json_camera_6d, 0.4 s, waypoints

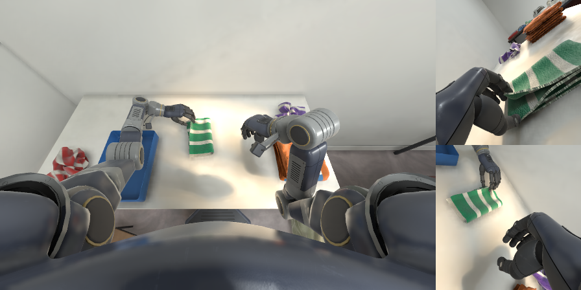R 114 -16 511, 0 46 89, -51 -76 40, 27, tips 15 26 124, 21 68 126, 4 67 125, -13 68 122, -27 70 109. L -153 -120 775, 50 37 78, -86 28 41, 35, tips 15 -22 125, 21 -74 125, 4 -70 125, -13 -69 122, -28 -70 109. Base. Head 0 62. Camera 666, 0 -47 -88
{"right": {"position": [0.114, -0.016, 0.511], "rotation": [-0.863, 0.446, -0.237, -0.505, -0.765, 0.400], "gripper": 0.027, "thumb": [0.015, 0.026, 0.124], "index": [0.021, 0.068, 0.126], "middle": [0.004, 0.067, 0.125], "ring": [-0.013, 0.068, 0.122], "little": [-0.027, 0.070, 0.109]}, "left": {"position": [-0.153, -0.120, 0.775], "rotation": [0.068, 0.883, -0.464, -0.865, 0.284, 0.414], "gripper": 0.035, "thumb": [0.015, -0.022, 0.125], "index": [0.021, -0.074, 0.125], "middle": [0.004, -0.070, 0.125], "ring": [-0.013, -0.069, 0.122], "little": [-0.028, -0.070, 0.109]}, "base": [0.000, 0.000, 0.000], "head": [-0.001, 1.081]}

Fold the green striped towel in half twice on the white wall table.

{"right": {"position": [0.114, -0.016, 0.511], "rotation": [-0.863, 0.446, -0.237, -0.505, -0.765, 0.400], "gripper": 0.027, "thumb": [0.015, 0.026, 0.124], "index": [0.020, 0.068, 0.125], "middle": [0.004, 0.067, 0.125], "ring": [-0.013, 0.068, 0.122], "little": [-0.028, 0.069, 0.110]}, "left": {"position": [-0.164, -0.122, 0.772], "rotation": [0.068, 0.884, -0.463, -0.865, 0.284, 0.414], "gripper": 0.015, "thumb": [0.016, -0.042, 0.120], "index": [0.020, -0.066, 0.124], "middle": [0.004, -0.068, 0.124], "ring": [-0.013, -0.068, 0.122], "little": [-0.028, -0.070, 0.109]}, "base": [0.000, 0.000, 0.000], "head": [-0.001, 1.081]}
